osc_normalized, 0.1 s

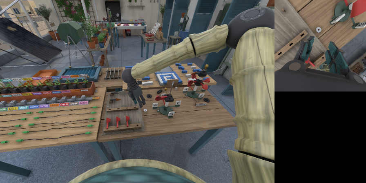R 615 -14 147, 1 -27 -96, -73 -66 18, 46. Base. Camera 134 0 676, 75 0 -66, 1 -100 0

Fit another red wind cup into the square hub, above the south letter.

[-0.054, 0.089, -0.060, 0.082, 0.068, 0.266, 0.17, 0.000, 0.000, 0.000]
